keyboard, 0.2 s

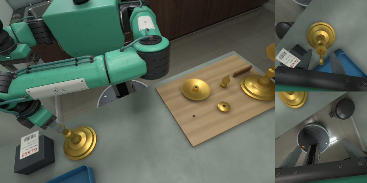R -479 375 409, 1 100 0, -100 1 -3, 110. L -354 442 206, 1 100 0, 84 -1 -55, 48. Camera 642, -11 80 59, 99 13 0

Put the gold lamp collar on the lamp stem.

L> d1 r33 q4
